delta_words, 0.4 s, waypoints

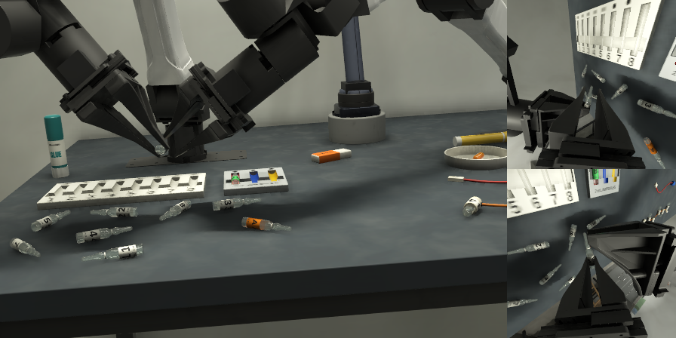R -118 131 668, 60 78 -15, 80 -59 13, 10. L -102 136 708, -82 57 -3, 56 81 -17, 22. Camera 218, -2 24 97, 100 7 0

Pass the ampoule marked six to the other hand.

R close 2 L left 10 down 2 near 1 tipleft 2 close 3
